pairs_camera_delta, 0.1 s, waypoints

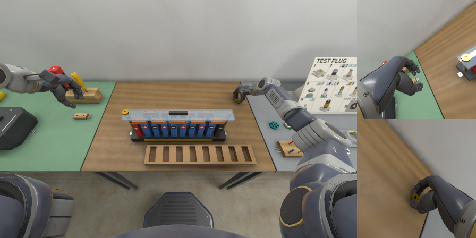R 367 -118 833, 0 58 81, -21 -80 57, 19, tips 15 30 124, 24 62 125, 6 65 125, -10 40 60, -21 40 54. L -382 -68 496, 0 58 81, 0 81 -58, 29, tips 14 -25 124, 24 -69 125, 6 -69 125, -10 -40 66, -21 -39 60. Base. Head 0 54. Camera 627, 0 -58 -81

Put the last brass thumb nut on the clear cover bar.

R: position x=-10 y=-15 z=-38 rotation rx=+0.2 ry=-0.4 rz=-0.5 grip=-15 thumb thumb_x=+0 thumb_y=+8 thumb_z=-2 index index_x=-1 index_y=-3 index_z=-1 middle middle_x=+0 middle_y=-4 middle_z=-2 ring ring_x=+0 ring_y=+1 ring_z=-3 little little_x=+0 little_y=+0 little_z=-2 | L: position x=+0 y=+0 z=+0 rotation rx=-0.2 ry=+0.5 rz=+0.4 grip=+1 thumb thumb_x=+0 thumb_y=+1 thumb_z=+0 index index_x=+0 index_y=+0 index_z=+0 middle middle_x=+0 middle_y=+0 middle_z=+1 ring ring_x=+0 ring_y=+0 ring_z=+0 little little_x=+0 little_y=+0 little_z=+0 | base forward=+0 left=+0 turn_left=+0.0 | head pan=+0.4 tilt=-0.1
